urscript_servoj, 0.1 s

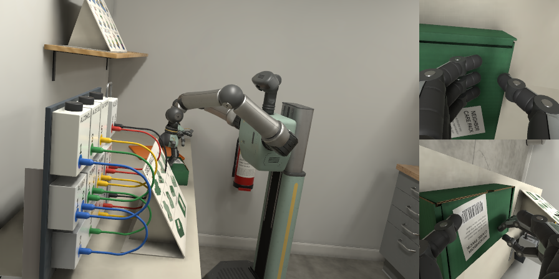R joints 110 63 -106 119 -38 38 67, 459 -96 978, -8 79 -61, -11 60 79, 69, tips 0 -44 145, 23 102 129, 0 43 147, -23 101 130. L joints 124 12 -117 93 -67 24 -12, 567 41 942, 14 0 -99, 99 -3 14, 20, tips 0 20 145, 23 -18 147, 0 -18 147, -23 -18 147. Torso joints 607. Base. Camera 912 1725 1451, -31 -93 -21, -95 29 13
servoj([1.9237, 1.1002, -1.8546, 2.0683, -0.6705, 0.6577, 1.1699]) # right
rq_move(115) # right
set_thumb([0.000, -0.044, 0.145]) # right
set_index([0.023, 0.102, 0.129]) # right
set_middle([0.000, 0.043, 0.147]) # right
set_ring([-0.023, 0.101, 0.130]) # right
servoj([2.1708, 0.2052, -2.0418, 1.6222, -1.1734, 0.4272, -0.2042]) # left
rq_move(214) # left
set_thumb([0.000, 0.020, 0.145]) # left
set_index([0.023, -0.018, 0.147]) # left
set_middle([0.000, -0.018, 0.147]) # left
set_ring([-0.023, -0.018, 0.147]) # left
set_torso([0.607])
set_base([0.000, 0.000, 0.0000])

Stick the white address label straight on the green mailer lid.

servoj([1.9227, 1.1052, -1.8582, 2.0612, -0.6783, 0.6675, 1.1563]) # right
rq_move(114) # right
set_thumb([0.000, -0.045, 0.145]) # right
set_ring([-0.023, 0.103, 0.129]) # right
servoj([2.1483, 0.1986, -2.0515, 1.6298, -1.1582, 0.3995, -0.1915]) # left
rq_move(199) # left
set_thumb([0.000, 0.020, 0.146]) # left
set_index([0.023, -0.024, 0.149]) # left
set_middle([0.000, -0.025, 0.150]) # left
set_ring([-0.023, -0.030, 0.151]) # left
set_torso([0.606])
set_base([0.000, 0.000, -0.0001])
